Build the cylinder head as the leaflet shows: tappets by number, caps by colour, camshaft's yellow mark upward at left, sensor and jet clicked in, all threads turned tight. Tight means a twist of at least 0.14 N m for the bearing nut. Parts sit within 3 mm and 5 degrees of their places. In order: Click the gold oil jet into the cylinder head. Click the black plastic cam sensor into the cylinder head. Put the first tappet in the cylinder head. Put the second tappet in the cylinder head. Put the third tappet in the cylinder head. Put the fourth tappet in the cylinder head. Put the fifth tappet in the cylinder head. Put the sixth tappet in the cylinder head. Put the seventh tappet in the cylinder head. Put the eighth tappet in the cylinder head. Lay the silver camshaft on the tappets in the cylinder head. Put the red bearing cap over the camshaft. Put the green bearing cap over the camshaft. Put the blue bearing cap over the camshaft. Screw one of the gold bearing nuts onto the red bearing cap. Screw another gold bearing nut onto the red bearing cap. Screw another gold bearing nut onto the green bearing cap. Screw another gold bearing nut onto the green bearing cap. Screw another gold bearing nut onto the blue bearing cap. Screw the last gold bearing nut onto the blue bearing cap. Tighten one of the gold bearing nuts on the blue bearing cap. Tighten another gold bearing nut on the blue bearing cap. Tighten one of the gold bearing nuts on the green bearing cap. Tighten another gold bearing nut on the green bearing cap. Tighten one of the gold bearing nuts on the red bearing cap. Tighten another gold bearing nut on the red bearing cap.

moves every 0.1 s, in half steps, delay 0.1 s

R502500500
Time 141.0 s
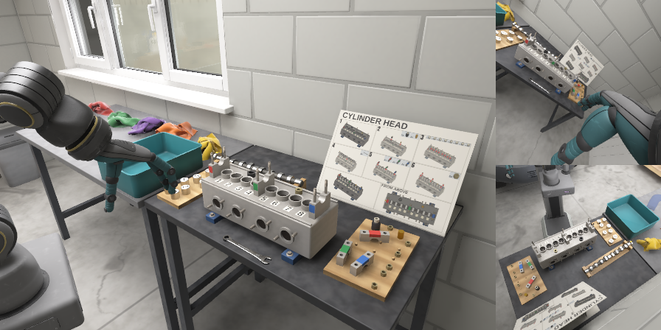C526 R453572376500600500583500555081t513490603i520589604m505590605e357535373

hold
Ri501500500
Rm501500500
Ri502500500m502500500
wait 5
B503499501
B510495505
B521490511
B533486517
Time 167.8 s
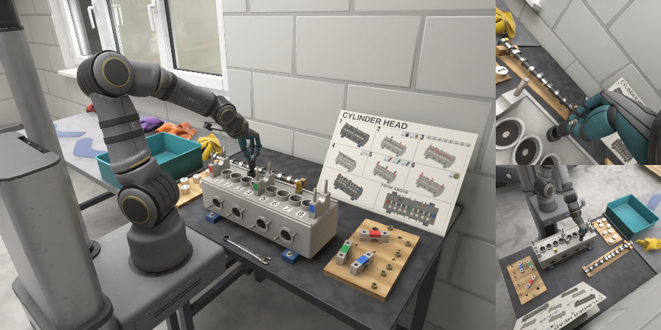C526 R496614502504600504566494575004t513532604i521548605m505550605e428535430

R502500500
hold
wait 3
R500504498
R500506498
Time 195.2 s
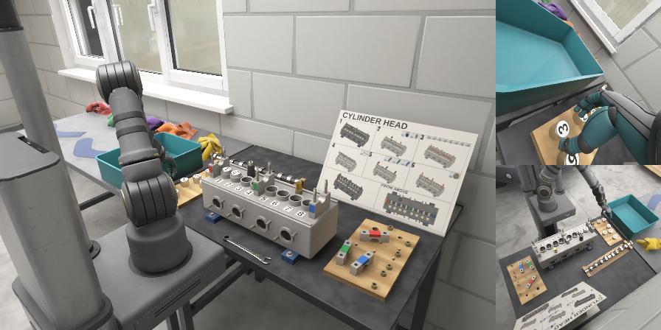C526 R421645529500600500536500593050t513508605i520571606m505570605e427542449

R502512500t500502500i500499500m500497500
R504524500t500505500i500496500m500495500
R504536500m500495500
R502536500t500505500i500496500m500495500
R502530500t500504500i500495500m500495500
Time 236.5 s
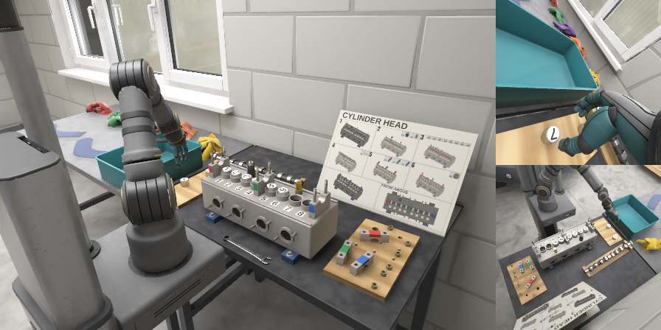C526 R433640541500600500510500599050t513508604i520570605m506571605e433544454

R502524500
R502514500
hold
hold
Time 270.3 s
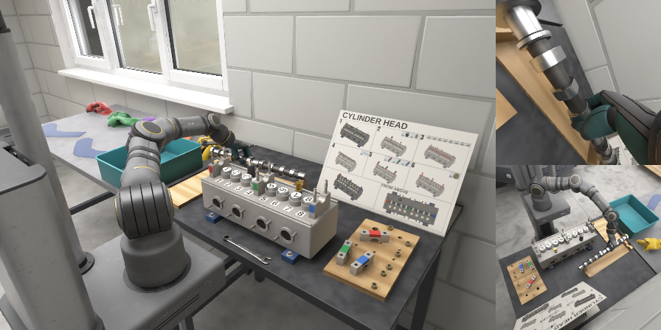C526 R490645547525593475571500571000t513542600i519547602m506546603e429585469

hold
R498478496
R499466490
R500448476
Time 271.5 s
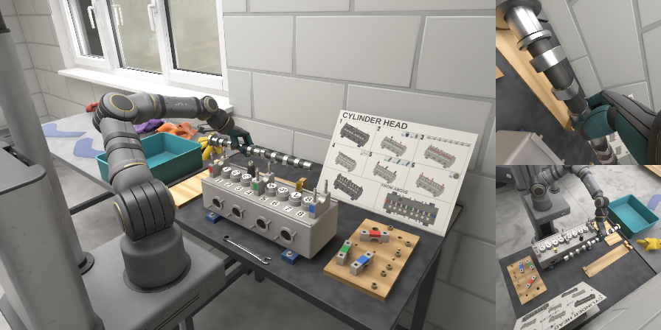C526 R492623524525593475572500569000t513542600i519547602m506546603e417561454

R509416399498504496500e479446427
R509414401e480452425
R509416401e484456423
R509424399498502496500e482464421
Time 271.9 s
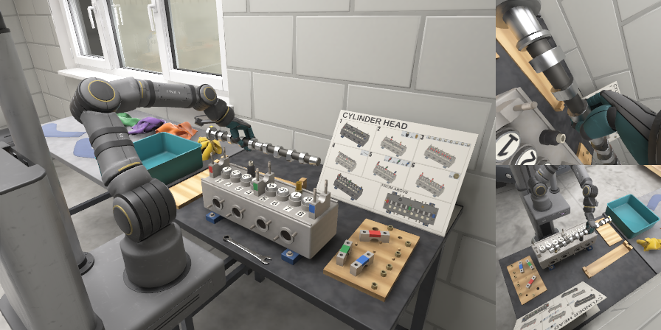C526 R494608503525593474573500568000t513542600i519547602m506546603e413547436

R509440399e480476425
R506478417e480490449
R504516444e482502475
R502532472e490508499
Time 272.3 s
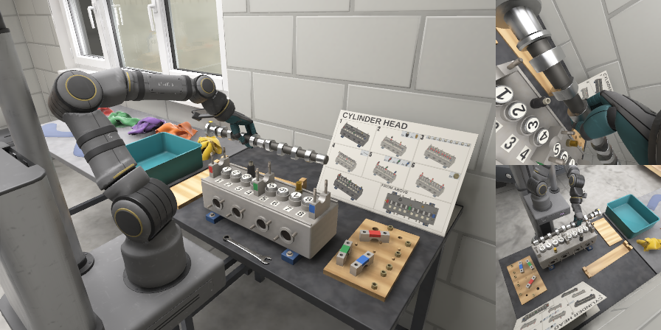C526 R495602486524593474574500568000t513542600i519547602m506546603e411543425

R501528490e492508507
R500514498e495508508
R500506500e495506508
Re494506506
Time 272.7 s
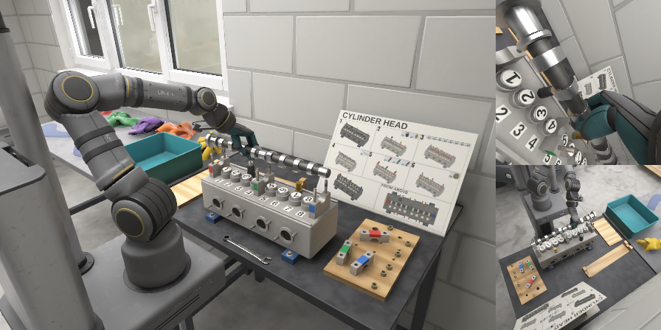C526 R495608484524593473574500568000t513542600i519547602m506546603e410544426

R500492500
hold
hold
R500492500498502496500
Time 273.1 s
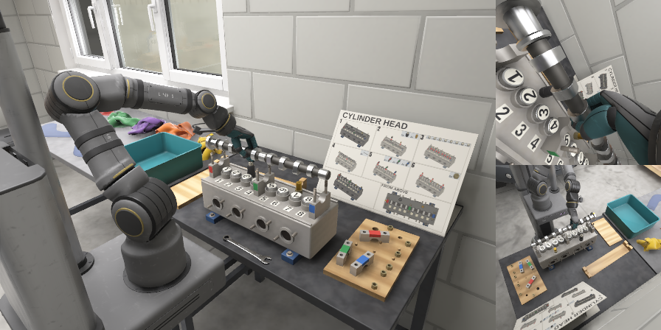C526 R495609484525593473574500568000t513542600i519547602m506546603e410544426

R500496500498506496500
R500500500498508496500
R500502500498508496500
R500502500498506496500
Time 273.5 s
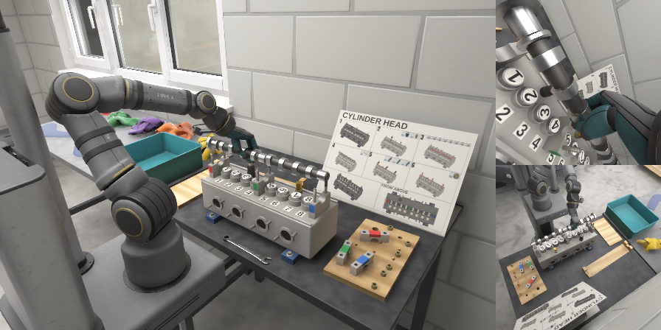C526 R495610484524593472576500566000t513542600i519547602m506546603e409545428

R500502500
R500502500
R500502498
R500502498
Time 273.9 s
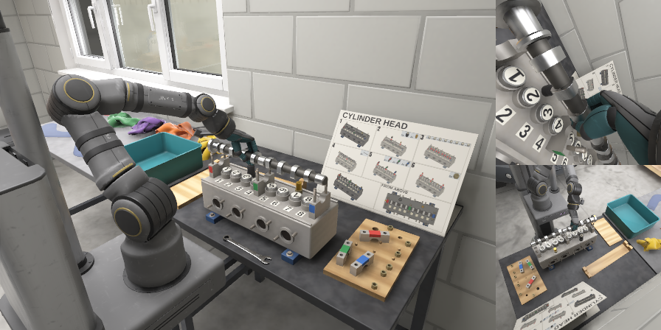C526 R495613484524593471577500563000t513542600i519547602m506546603e409546430

R500502498
R500504500
R500504500
R500502500
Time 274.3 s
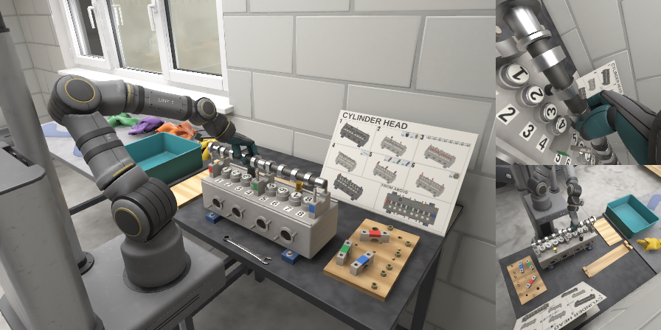C526 R495615484524593471577500564000t513542600i519547602m506546603e409547431

R500502500
R500502500
R500504500
R500502498
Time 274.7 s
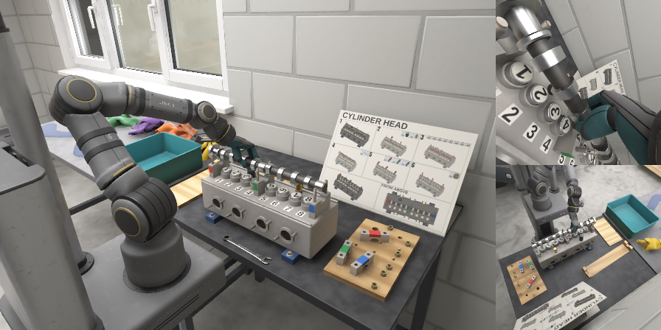C526 R495618484524593471577500564000t513542600i519547602m506546603e409547431

R500502498
R500502500
R502504500
R502504500
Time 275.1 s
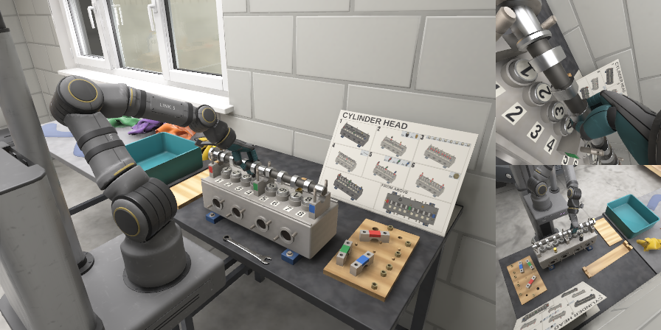C526 R495620484524593471577500564000t513542600i519547602m506546603e409547433

R500504500
R500502500
R500502498
R500500498
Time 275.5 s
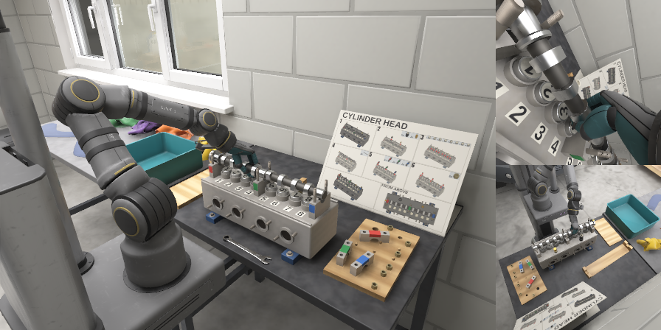C526 R495623484524593471577500563000t513542600i519547602m506546603e409548434

R500500500
R500498500
R500500500
hold
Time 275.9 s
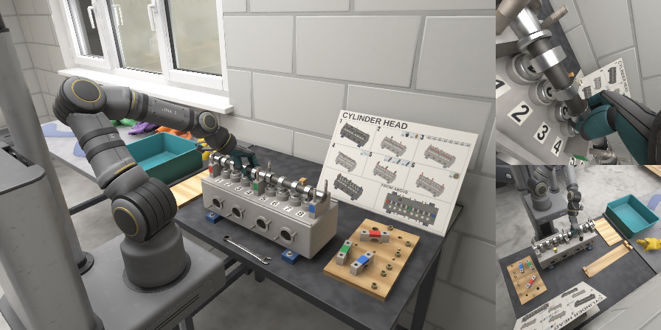C526 R495624484524593471577500564000t513542600i519547602m506545602e409548434

R500490500
hold
hold
hold
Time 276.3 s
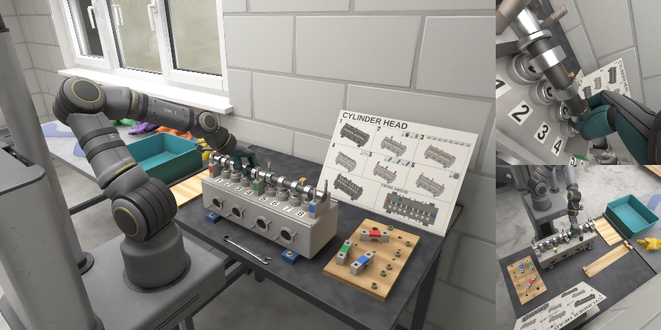C526 R495624484524593471577500563000t513542600i519547602m506545603e409548434

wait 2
R500500500500500500500t505527481i498488495m497486492
Rt501509496i499496499m499495498
Rt500499500i500501500m500500501
Rt500499500i501501500m500501501
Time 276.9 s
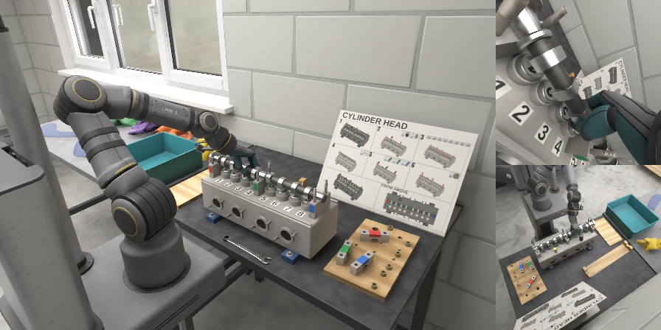C526 R495624484523593472577500564000t513540601i518548602m507546602e410547434

R502498500t500499499i501502500m500502500
Ri501503501m500503501
Rt500490502i501509502m501509502
Rt500478503i501520503m500517502
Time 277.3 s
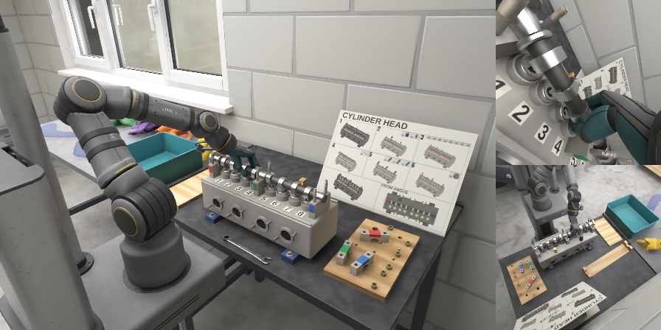C526 R495624484523593471577501563000t513538600i519549602m507547602e410548434

Rt500470503i501530502m499526502
R504498500t500477502i501534500m499531502
Rt500487501i500515500m497529501
Ri500498500m495522499
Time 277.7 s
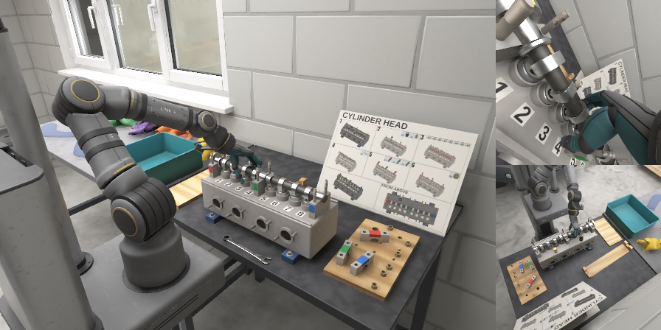C526 R495624484524593471577500564059t513509604i520584604m506577604e409548434

Ri500490501m498499500
R502496500i500491501m501489502
R502486500i500494500m502488502
R502472500m501493501
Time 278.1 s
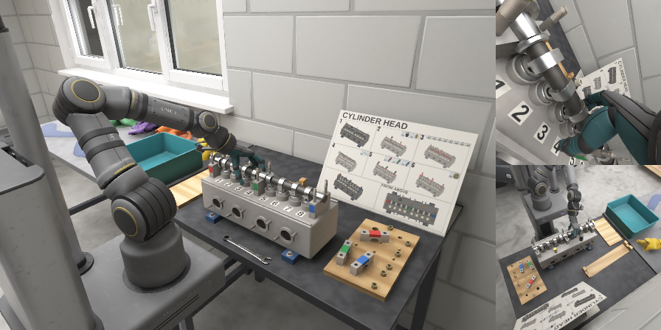C526 R495623484524593471577500563054t513507605i520573605m505574605e409548434

R498450502504498504500i500498500
R494432504511494509500m500498500
R483426517517490517500
R470436532524486522500
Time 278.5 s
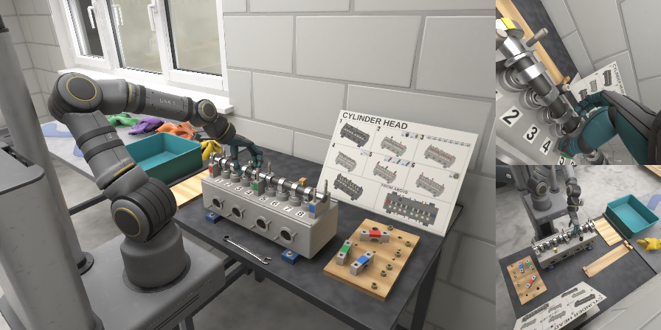C526 R494614485521595475576500565051t513508605i520571605m505572605e410545429

R457458547526484526500
R450478556526484526500
R452494552524486524500
R459502545520488521500
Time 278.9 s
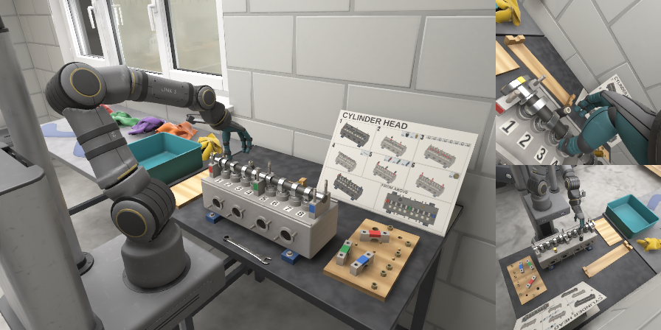C526 R484607495506600494568500573051t513508605i520571605m505571605e418537419

R472508530513492513500
R485512517509496507500
R495512508
R500510502
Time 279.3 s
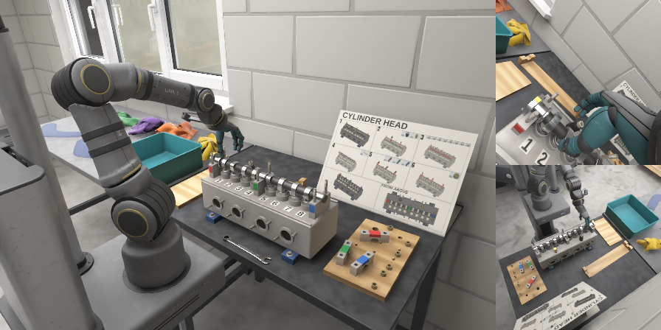C526 R480609499500600500566500575051t513508605i520571605m505571605e422536418

hold
hold
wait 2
Rt500498500i499503500m500496499
Rt500493501i497509501m499484491
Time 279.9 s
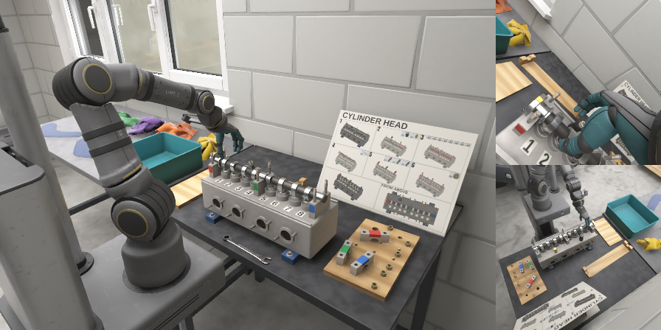C526 R480610500500600501566500575051t513507605i520571605m505570605e422536418

Rt500486500i495514500m499469474
Rt500485498i494514498m500471463
Rt500489498m501484468
Rm501495482
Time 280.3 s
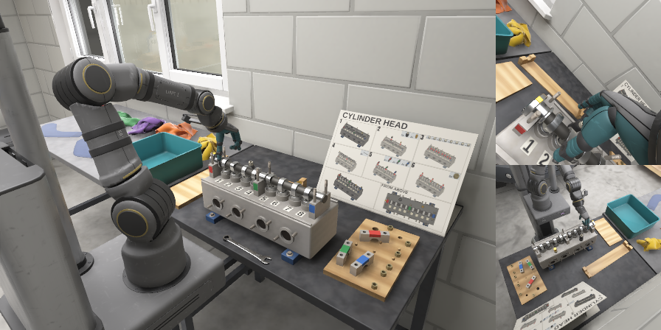C526 R480610500500600501566500575056t513494604i514586605m504538574e422536418

Ri499503499m501499493
hold
Rm500500499
Rt500502501i500497501
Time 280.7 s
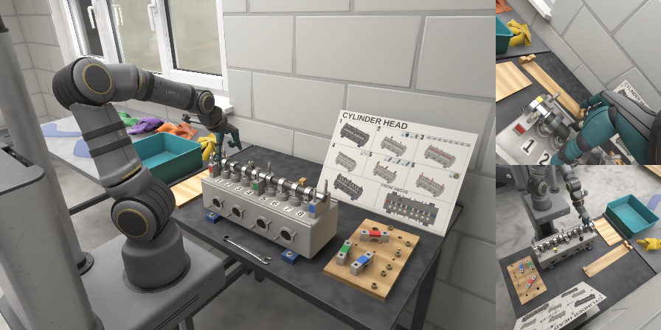C526 R480610500500600501566500575061t513490603i513589604m506536563e422536418

R502502500t500508501i500490501
Rt500511501i500488501
R502504500t500512501i500488500
R502504500i500489500
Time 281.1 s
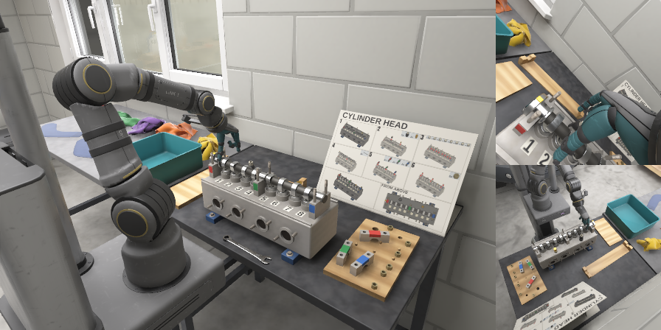C526 R480610500500600501566500575048t513497604i513577605m505536563e422536418

R502506500t500506499i500488500
R502506500t500503498i500489500
R502506500t500507499i500495500
R502504500t500510500i500496500
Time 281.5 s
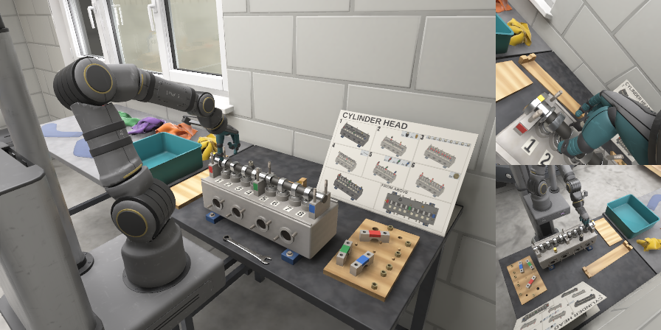C526 R480611500500600501566500575031t513507605i513563605m505536563e423536418

R502504500t500510500
R502504500t500511499i501485497m500500499
R502506500t500500499i500499500m500501500
R502506500t500503500i500499500m500501500
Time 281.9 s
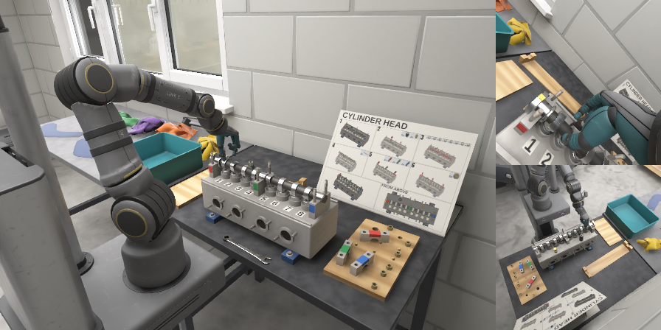C526 R480612500500600501566500575016t513518604i513555604m505536562e423536419

R504514500504500498500t500499500i499507501m500500501
R504522498508500493500
R504532498508500493500
R502536498506500494500i500501500
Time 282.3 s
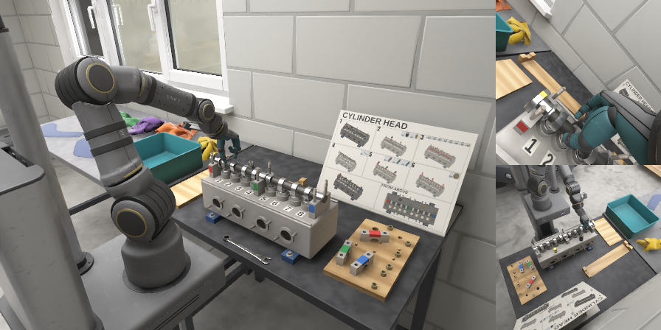C526 R480616500503600504566495575020t513517604i513561605m505537563e423536419

R502530500
R502518500
R502508500
hold
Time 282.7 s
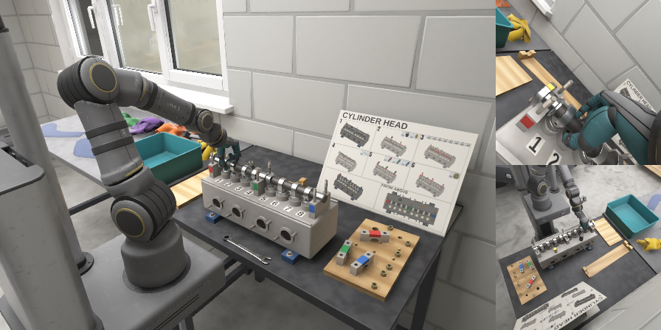C526 R481620500504600505566493575020t513517604i513561605m505537563e423536421

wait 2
Rt500502500i500498500
R502498500500498500500t500504500i500496500
Ri500496500
Rt500503500i500496500
Rt500503500i500496500
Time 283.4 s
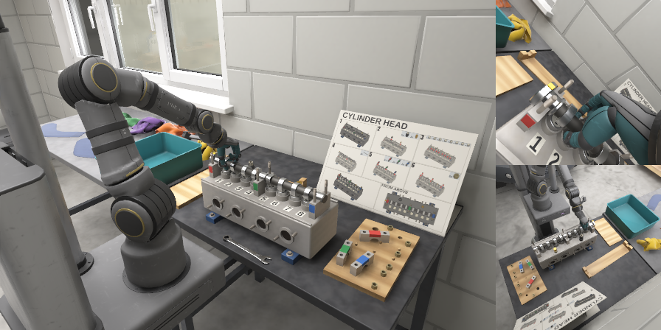C526 R481620500504600505565493576014t513521604i513558605m505537563e424536420

Ri500495500
Rt500503501i500501500
R502500500500502502500t500503501i500501500
R502500500494502506500t500504500
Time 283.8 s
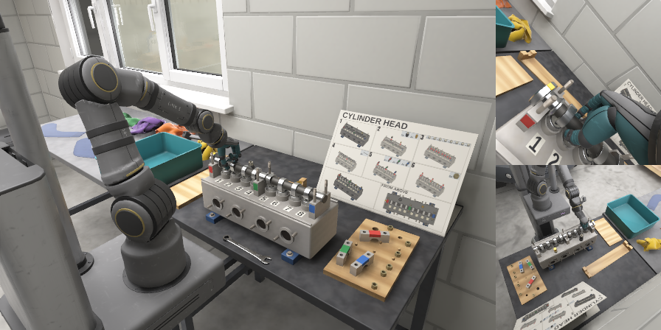C526 R481620500504600505565493576011t513523605i513557606m505537563e424536420

R504500502491500509500t500506500
R504500502485500513500t500506498i501493498m500500499
R504500502485500513500t501512496i502487496m500500497
Rt501516494i502483495
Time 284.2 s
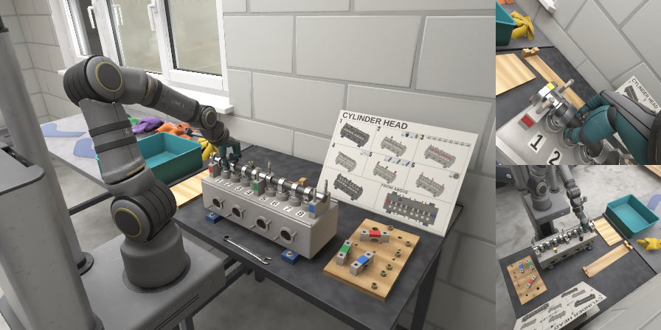C526 R481620500497600497566504575009t513525605i513556605m505537562e426536423

Rm500500497
Rm500500497
R502498500
Rm500500497
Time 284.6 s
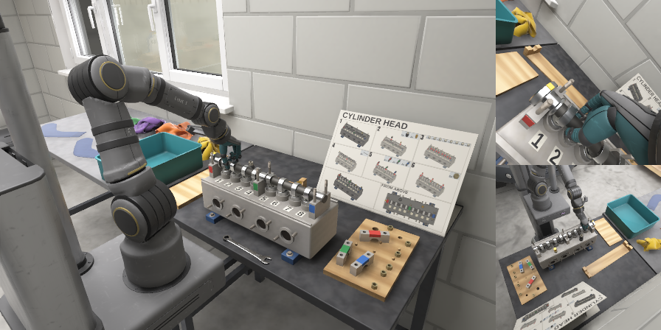C526 R481620500496600496566506575008t513526604i513555605m505537558e427536423

hold
hold
Rm500500498
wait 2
R502498500496500504500m500501498
R502498500492500507500
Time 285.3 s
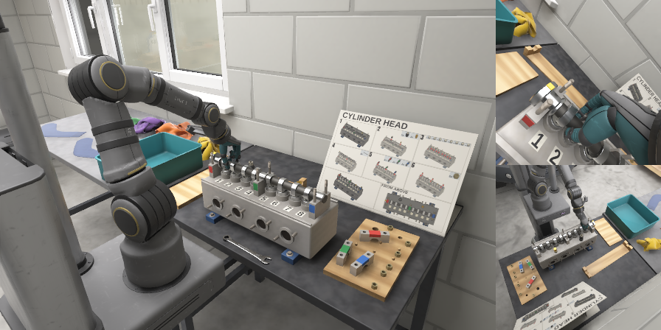C526 R481620500496600496565506575008t513526604i513555605m506537555e427536424

R504498500492500507500
hold
R502498500
hold
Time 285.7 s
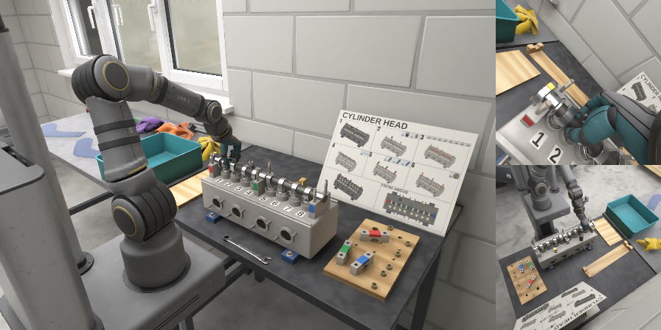C526 R481620500493599492565511575008t513526604i513555605m506538553e428536425

hold
hold
hold
hold
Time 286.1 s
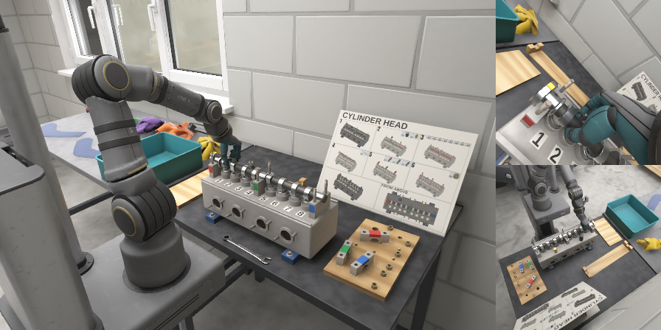C526 R481620500493599492565511575008t513526604i513555605m506538553e428536425

hold
Rt500508498i501492498
Rt500499500i500499500
Ri500501500
Rt500499500i500502500
Rt500499500i500502500
Rt500498500i500502500
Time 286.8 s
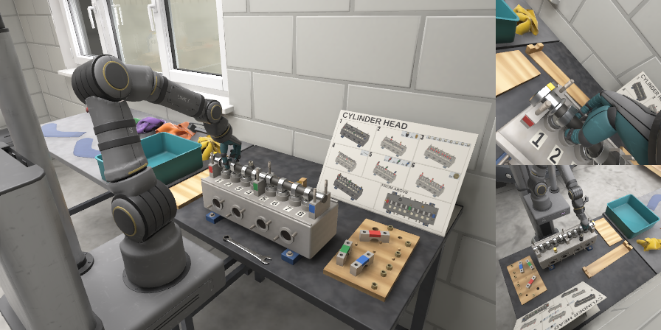C526 R481620500493599492565511575012t513524605i512558605m506538553e428536425

Rt500494500i500504500m500499503
R502498500i500503500m500500505
R502488500m500500505
R502476498502500500500m500500505
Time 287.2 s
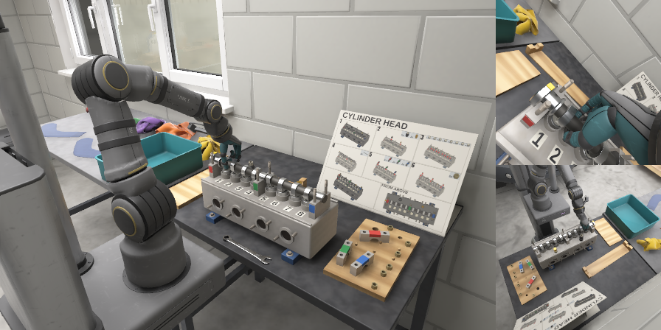C526 R481620500493599492565511575018t513519605i512561605m506537557e428536425

R502462498508500495500m500499504
R500454496511500491500m500499504
R500458498511500489500m500500502
R500470498509500491500
